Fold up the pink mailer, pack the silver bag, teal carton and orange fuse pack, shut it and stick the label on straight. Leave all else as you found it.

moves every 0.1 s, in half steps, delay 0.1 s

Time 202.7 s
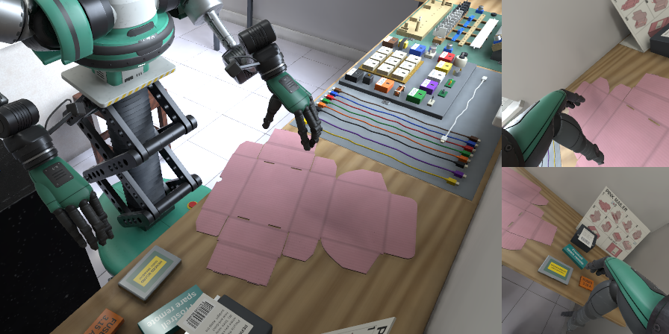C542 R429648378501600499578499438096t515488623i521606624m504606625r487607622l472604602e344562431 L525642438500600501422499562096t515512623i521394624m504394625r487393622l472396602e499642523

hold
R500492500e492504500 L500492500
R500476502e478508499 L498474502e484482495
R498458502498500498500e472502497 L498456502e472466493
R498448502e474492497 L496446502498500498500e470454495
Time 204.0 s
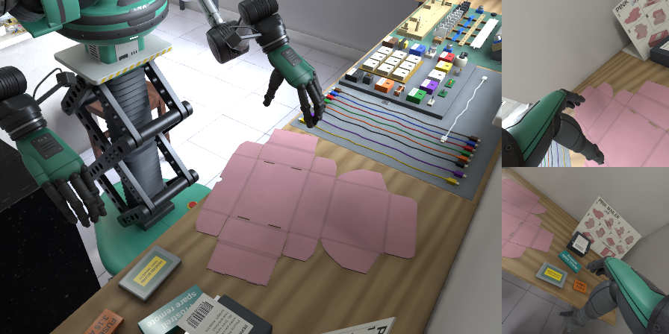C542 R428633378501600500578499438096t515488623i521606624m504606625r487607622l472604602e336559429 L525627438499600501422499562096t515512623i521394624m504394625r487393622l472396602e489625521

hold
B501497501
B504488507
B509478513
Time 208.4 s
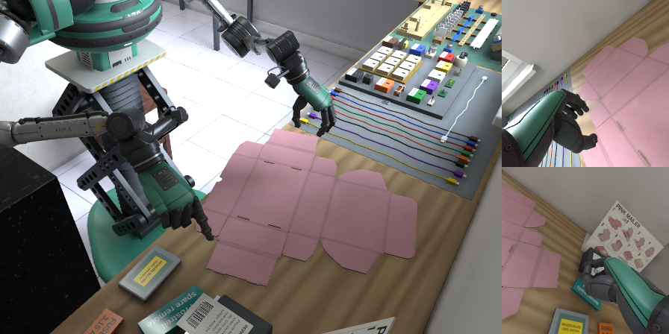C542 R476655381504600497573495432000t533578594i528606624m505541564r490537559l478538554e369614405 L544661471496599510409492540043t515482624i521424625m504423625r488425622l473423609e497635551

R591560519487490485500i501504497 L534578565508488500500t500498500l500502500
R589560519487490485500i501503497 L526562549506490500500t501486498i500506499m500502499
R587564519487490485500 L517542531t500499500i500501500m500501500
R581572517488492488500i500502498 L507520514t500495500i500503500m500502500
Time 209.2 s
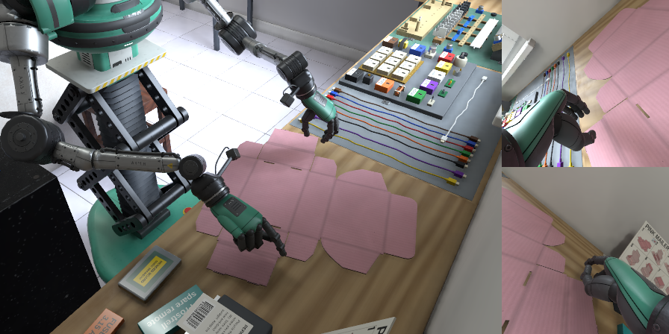C542 R509682388522596484577473442000t533578594i529610621m505541564r490537559l478538554e394632417 L551678485494599515405490531034t515478624i521428625m504428626r488427622l472425609e494639562

hold
R498500498
hold
R498508500 L500508500
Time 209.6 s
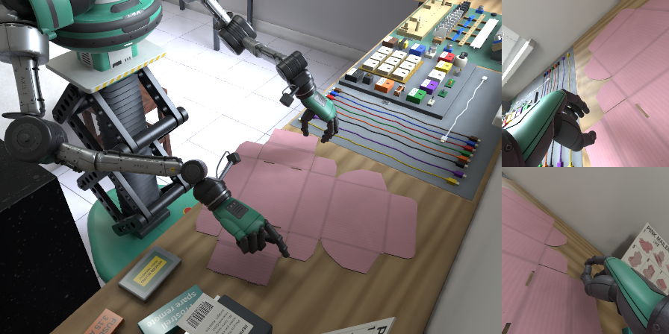C542 R510683388524596482577470444000t533578594i529610621m505541564r490537559l478538554e395633418 L551678485494599515405490531036t515479624i521428625m504428626r488427622l472425609e494639562

R498520500 L500524502
R498532500 L498538504
R496536500 L498540504
R496532500 L498532504
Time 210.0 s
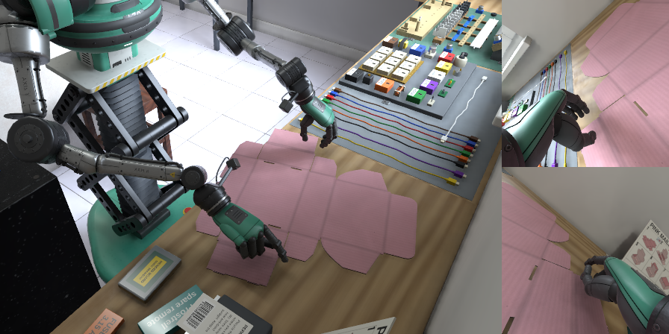C542 R509688388523596482577471444000t533578594i529610621m505541564r490537559l478538554e395634420 L550683485494599515406489531036t515479624i521428625m504428626r488427622l472425609e493639562

R498524500 L498516502
R498514500
R498506500
hold
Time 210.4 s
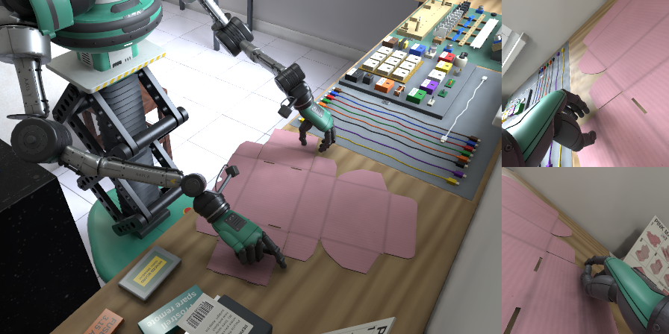C542 R509693388524596482577471444000t533578594i529610621m505541564r490537559l478538554e396636421 L550687485494599515406490531036t515479624i521428625m504428626r488427622l472425609e492640562

hold
R498500502 L498500502
R492502504 L494502504
R488502504 L490502504
R488502504 L488502504
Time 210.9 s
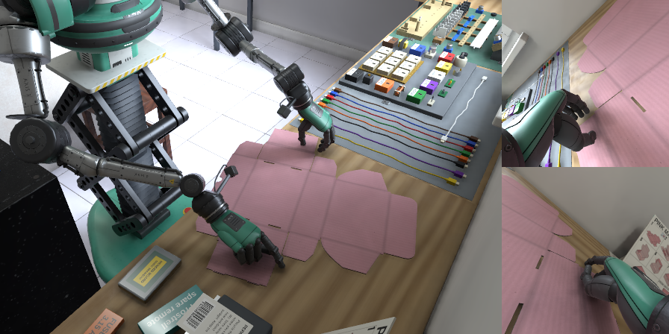C542 R508694388523596482577471444000t533578594i529610621m505541564r490537559l478538554e395636421 L549687486494599515405489531036t515479624i521428625m504428626r488427622l472425609e491641563

R484504505 L488502504500502500500
R476504509502500502500 L492504504500506500500
R466502513504500502500 L496502502500510500500
R451500516504500504500 L494502502500512500500
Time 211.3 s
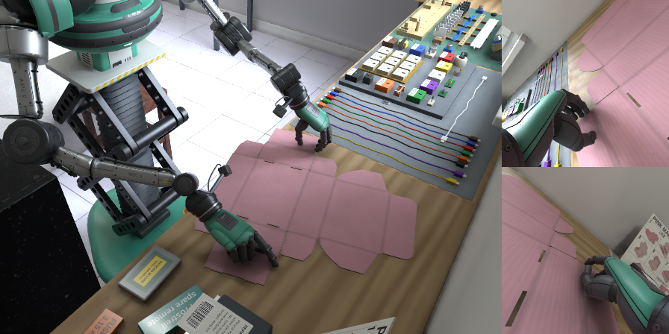C542 R504694390523596483577471444000t533578594i529611621m505541564r490537559l478538554e391636421 L548687487495599515406490534036t515479624i521427625m504428626r488427622l472425609e491641565

R441500522504500506500 L492502502502514500500
R437500524504500506500i500498501 L492502502502516500500
R437502524506500506500i500497501 L490502502500516502500i500501500
R439502524506500506500 L490502502500516502500
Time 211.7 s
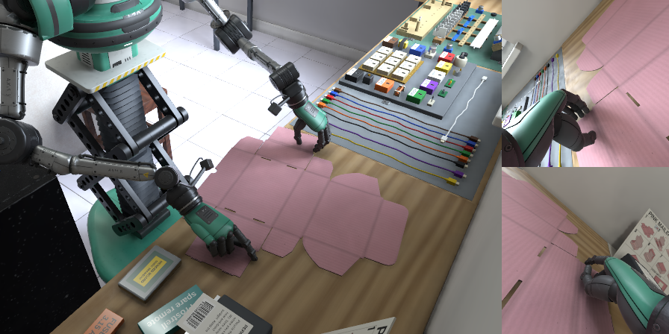C542 R491694394520597485578475443000t533578594i529612621m505541564r490537559l478538554e380636420 L546687487497599516410490543036t515479624i521427625m504428626r488427622l472425609e491640567

R439502526504500506500 L490502500500516500500
R439502526504500506500i499495502 L490502500500516500500i501502500
R439502528506500506500 L488502498500516500500
R439504528506500506500i499494502 L488502498500516502500
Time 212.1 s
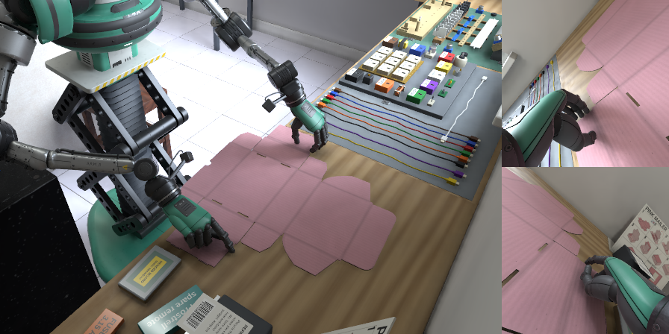C542 R478693399517598487579479442000t533578594i529613620m505541564r490537559l478538554e368633419 L544687487498599515416490554036t515479624i521428625m504428626r488427622l472425609e491640570

R445504526504500506500i499493502 L488502498502514502500
R455506522 L490502498502512500500
R469506515i499492503 L494502498500508500500
Ri499493503 Li500500501
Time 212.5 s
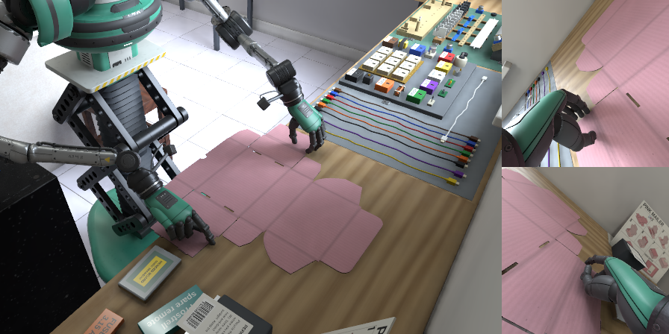C542 R469693404515598489579481442000t533578594i529612620m505541564r490537559l478538554e359629419 L542687486500599516421490561035t515479624i521429625m504428626r488427622l472425609e491639572

hold
Ri499492503
Ri499491503 Li500499500
R498496500 L500494498i500498500
R496476500502498504500 L504476496
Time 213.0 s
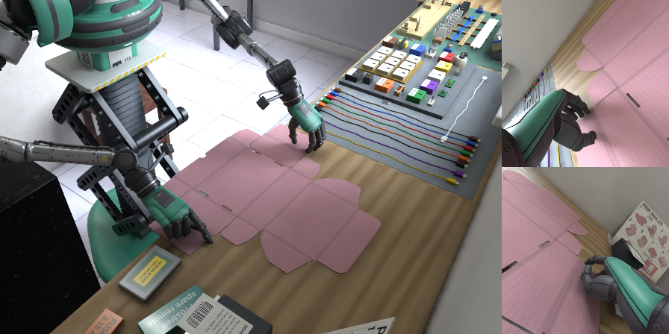C542 R467693405515598489579481442000t533578594i529612621m505541564r490537559l478538554e357628419 L542687486500599516422490562035t515479624i521429626m504428626r488427622l472425609e491639572

R491460518502494502500 L510460492496506498500
R480460555504482498500i500501500 L512458492484518493500
R469474589504472496500i501505498 L512468494474526491500
R466490603504468494500i501506498 L510480496468530491500
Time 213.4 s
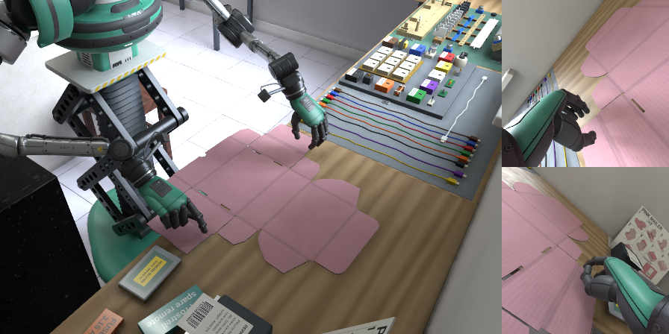C542 R465686410516598491583482447000t533578594i528604623m505541564r490537559l478538554e354623416 L544681485502599511426494567036t515479624i521427626m504428626r488427622l472425609e493638574

R466500605504468492500 L510490494468532491500
R466504605504468492500e472478503 L510496494468534489500
R470506605504468494500 L510498494466534489500
R474510605504468494500 L508498496466534489500
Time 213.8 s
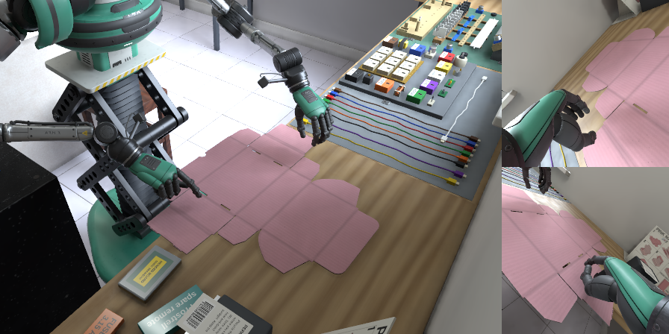C542 R458685429521598497591479465000t533578594i529609621m505541564r490537559l478538554e346618417 L546678483509599490441513580036t515479624i521427626m504428626r488427622l472425609e492634584

R482514599504470496500 L506500496468530491500
R495522588504474498500 L508500498472526493500
R505526576502478498500 L510502498476524493500e512484506
R506526552500484500500 L512502498476524491500e486520489
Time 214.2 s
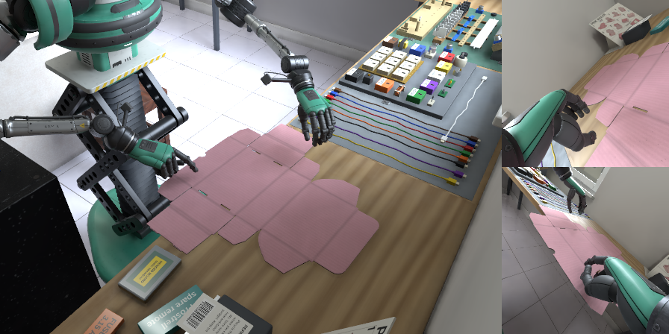C542 R454688454524597505596477487000t533578594i529609621m505541564r490537559l478538554e345621420 L548678481511592463465539585036t515479624i521427626m504428626r488427622l472425609e495628591

R503524524500492500500 L508502496474524491500e461552471
R500522504 L506502496474526491500e458560454
R498522498 L508504494470530491500
R500524498 L510506494468532489500
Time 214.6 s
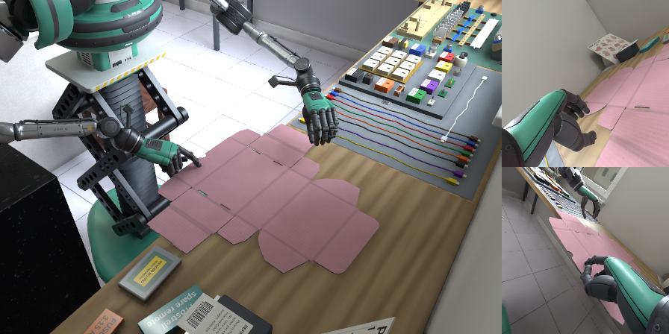C542 R455694461524597507597476494000t533578594i529610621m505541564r490537559l478538554e346625424 L550678480509583446482555582036t515479624i521427626m504428626r488427622l472425609e489635586

R502520498 L512508492468532487500
R500514498 L510512494470530489500
R500508500 L506520494478522493500
L502526496488512496500
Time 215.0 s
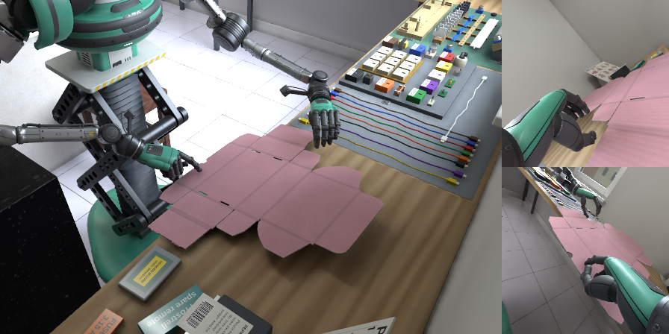C542 R455698461524597507597476494000t533578594i529611621m505541564r490537559l478538554e347627425 L552679478500568427505573568036t515479624i521427626m504428626r488427622l472425609e489641570

L500518500
Ri499498501
hold
hold
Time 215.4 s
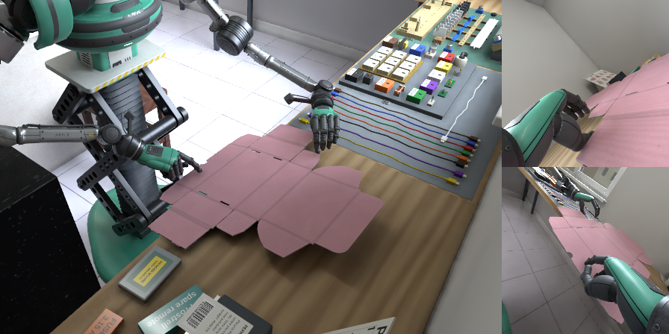C542 R455698461524597507597476494000t533578594i529611621m505541564r490537559l478538554e347627425 L553682477497564423510577563036t515479624i521427626m504428626r488427622l472425609e492640564

L491502486
L479502471500502500500
L471502463t501500500
L473502465500502500500t501497500i500505500m500503500r500503500l500503500
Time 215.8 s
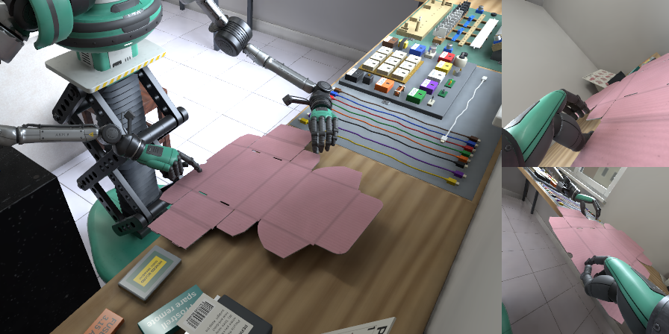C542 R455698461525597507597476494000t533578594i529611621m505541564r490537559l478538554e346627425 L550682475497564423510577564036t515479624i521427626m504428626r488427622l472425609e491641563

Ri499497501 L479502471t500495500i500507500m500506500r500505500l500505500
L485500479t500495500r500505500l500505500
L492500490t500496500m500504500r500505500l500504500
Lt500497499i500503499m500501499r500503500
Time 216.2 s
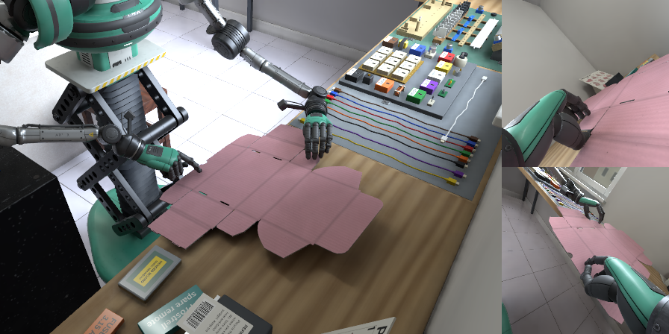C542 R455698461524597507597476494000t533578594i529610621m505541564r490537559l478538554e347627425 L546683468496564424511576564026t515475624i521433626m504432626r488431622l472429609e489642561

Lt501491498i500507498m500502499r500507500l500507500
Lt501486496i499509497m500504498
Lt502485496i499509498
Ri500498501 Lt501492498i500505499r500503499
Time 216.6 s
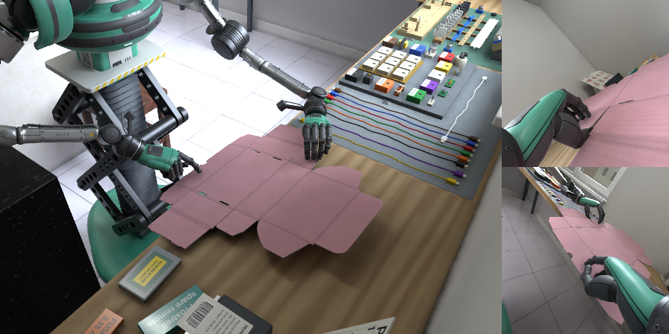C542 R455698461524597507597476494000t533578594i528610621m505541564r490537559l478538554e347627425 L546683468496564423511576564018t515470623i521438625m504434625r488436622l472434609e488643561

Lt500495499i500505499r500505498
Lt500495499i500506498m500501500r501506498
Lt501492497i499508497m500502500
Lt501489496i500508497
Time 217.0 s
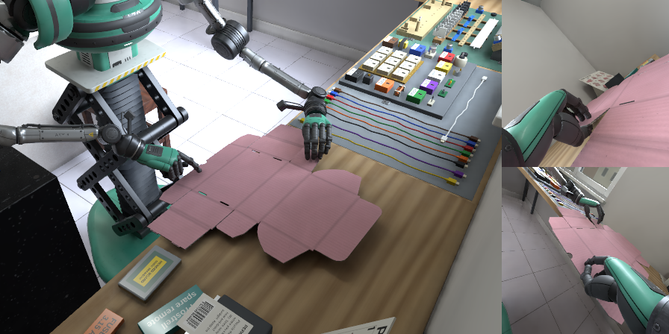C542 R455698461525597507597476494000t533578594i529610622m505541564r490537559l478538554e346627425 L546683468496564423511577563007t515462622i521442624m504438624r487440621l472437609e488643561

Lt501490496m500502499
Lt501488496i500510496m500504499l500504500
R504484496502498502500i500498500 L500502500504502500500i499511496m500505499r500504498
R514456493502494502500 L500502500506504502500
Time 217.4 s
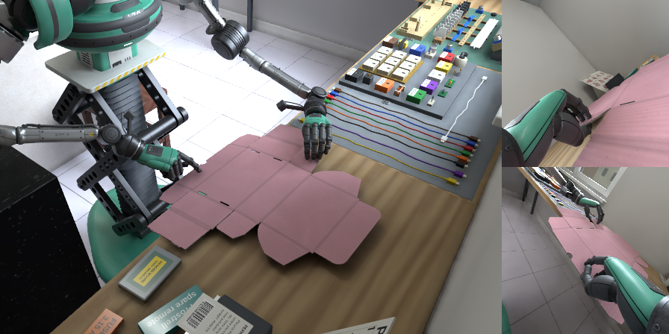C542 R455698461525597507597476494000t533578594i529610622m505541564r490537559l478538554e346627425 L546683468496564423511577563004t515460621i521443624m504439623r488440621l472438609e488643561

R533448481502490500500 L500502498506504502500t501488496i499510497m500504499l500502500
R551462470502488500500 L500502498508504500500t501490497i500508498r500502499l500502500
R564480460502486500500i500502500 L500502498508504500500t501493498i500506498m500502500r500501500
R568488458502484500500 L500500498508504502500t501492498i500507498l500502500
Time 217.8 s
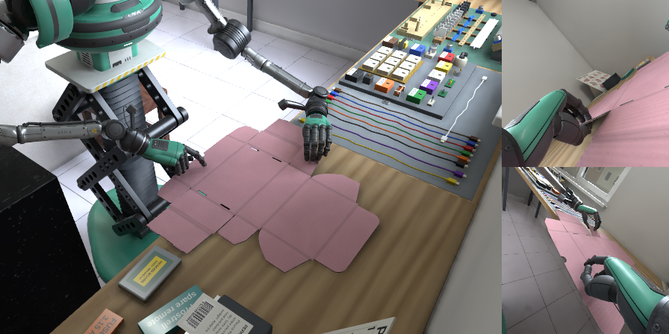C542 R461689457524597510597476500000t533578594i529607622m505541564r490537559l478538554e352624418 L545684468493567426512574566001t515460622i521445624m504442623r488442620l472442609e490641561

R568492458500486498500 L500502498508504502500m500503500l500502500
R568492458500486498500 L500502498506504500500t500491497
R569500465500486498500 L498502498506504502500t500490497
R573508473500486500500e579490475 L498500498508504502500i499507498m500503499l501501500
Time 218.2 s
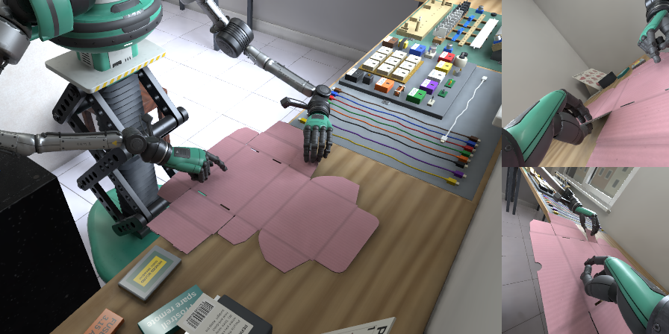C542 R476687448523596513596475511000t533578594i529610622m505541564r490537559l478538554e365622411 L545684467490571430514571569002t515461623i521446624m504442624r488442620l472444609e492640560

R565516482500488500500e575492483 L500502500508504502500
R550514490500492500500e556496492 L500502500508504502500t501489496m500504498l500501500
R528518497e534504499 L500500500506504500500t501488496i500507497m501505498l500501500
R510522500 Ll500501500
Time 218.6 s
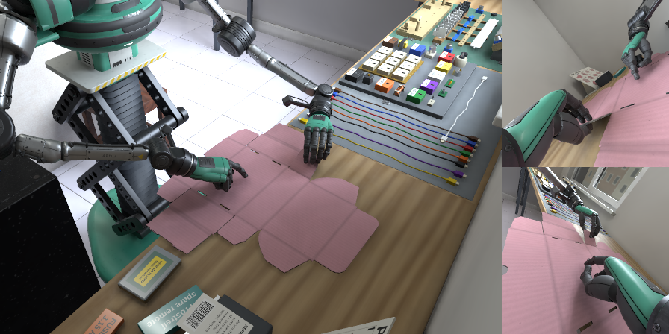C542 R490690444522596515595475519000t533578594i529609622m505541564r490537559l478538554e381620407 L545685467487574434514568572002t515461623i521447625m504442624r488442620l473445609e494639560

R496532500500500498500 Lt501486495i500508497
R488542498 L500500500t501483493i499509496m500506497
R486544497 Lt502481492i499509496r500502500
R490536500i498495502 Lm500506497
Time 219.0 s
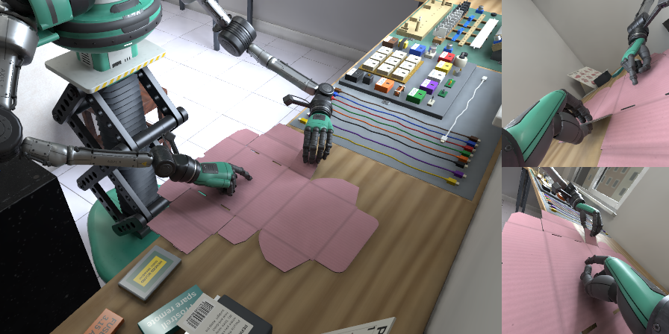C542 R491694444525595516594472519000t533578594i530615619m505541564r490537559l478538554e382622408 L545685467487574434516567573001t514461623i521448624m504443624r488441620l473446609e494639560

Ri498494503 Lt503481492i499509496m500507497
Rt500498503i498492504 Lr500503499l500501500
Rt500497504i498490505
Rt500496505i497487506 L502502498
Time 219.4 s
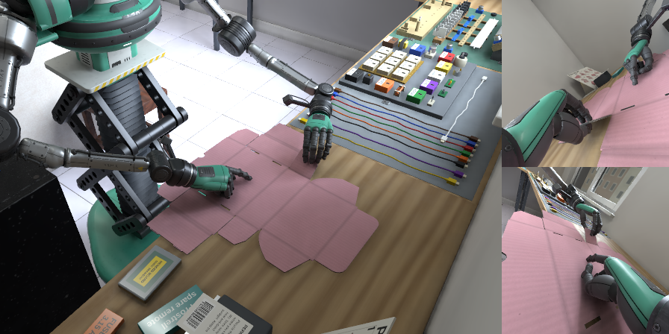C542 R490696444527595517593470519000t533581591i531620616m505541564r490537559l478538554e381622408 L545684467487574434516567573001t514461623i521448624m504443624r487441621l473447609e494639559

Ri497486506 L498496498510504498500e510490510
Rt500495505i497484506 L494490494518510495500
Rt500495506i497484506 L488484492526516491500
Ri497483507 L482480489532518487500
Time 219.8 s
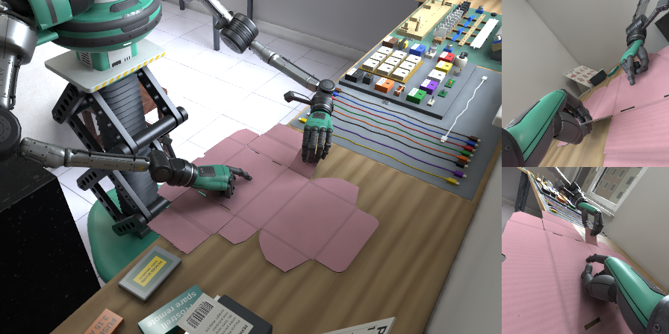C542 R490695444528595517593469519000t533579593i530618617m505541564r490537559l478538554e381622408 L544683467487580441521560577000t513461623i521449624m504443624r487441621l473447609e496637561

Rt500495505i496482507 L478478487533520483500t506480492m501507497
Ri496482507 L476480487529522477500
Ri496481507 L474482489521520471500t508480492
Rt500496505i496480507 L472486493513514466500i499509497
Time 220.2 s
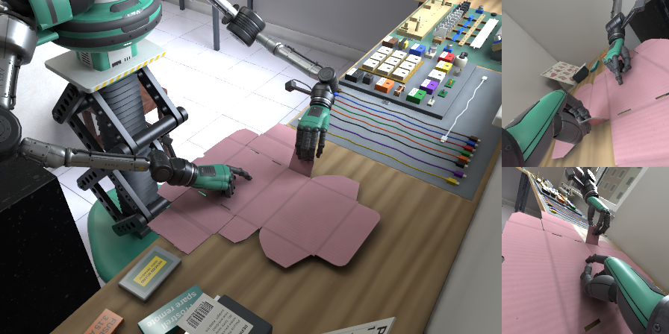C542 R490695444528594517593469519000t533578594i530617618m505541564r490537559l478538554e382622408 L540679465493592461541538583000t512460623i521449624m504445623r487442620l473447609e501632562

Ri496480507 L472490499503508462500
Ri495479507 L472494505495504460500t508480492l500501500e492500556
Ri495478507 L472496509491502462500i500511495m500507497
Ri495477507 L470500509487502462500
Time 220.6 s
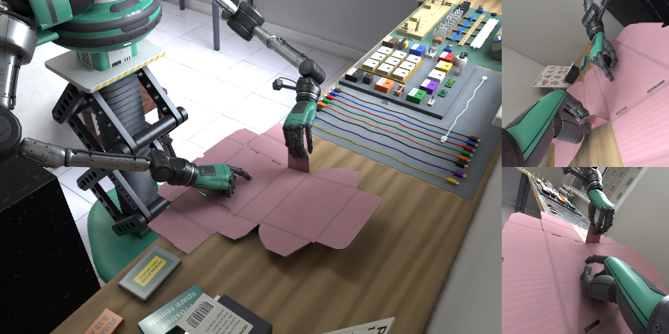C542 R490695445528594517593469519000t533577595i530615619m505541564r490537559l478538554e382622408 L536677465517591462553524581000t512460623i520448625m504445624r487443620l472448609e501631570

Ri494476507 L470502509485502461500
Rt500497502i494475507 L470504511483502461500
Ri494475507 L468508513483502461500t509479491i499512495r500500501l500501500
Ri494474507 L467512515481502463500
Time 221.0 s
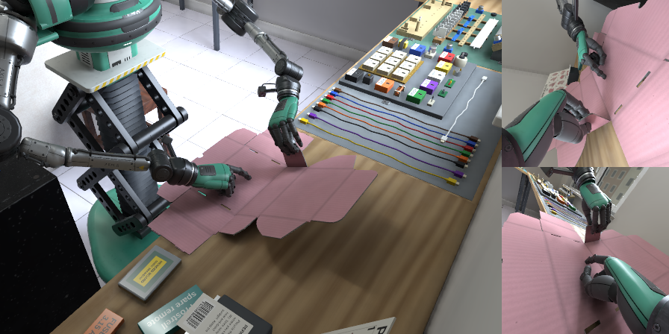C542 R490695445528594517593468519000t533577596i530614619m505541564r490537559l478538554e382622408 L531676467542577453560516579000t513460623i521448625m504446624r487443620l472448609e496632581

Rt500498502i494473507 L465518517479504465500
Ri493473507 L463526517479504465500i498513494r501502499
Rt500499501i493472507 L463534517483504467500
Ri493471507 L463540517485504471500e469508525
